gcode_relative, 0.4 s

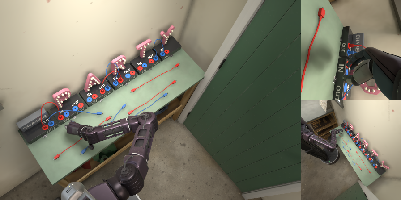R 489 -130 939, 54 -27 -80, 56 82 10, 21, tips 13 23 104, 20 56 105, 5 57 105, -8 33 56, -18 33 50. Base. Camera -17 -51 2285, 26 -34 -90, -62 -78 11

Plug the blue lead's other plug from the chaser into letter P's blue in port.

G91 G1 X-6.1 Y-23.7 Z0.0 A3.9 B5.9 C-15.1 S21.4
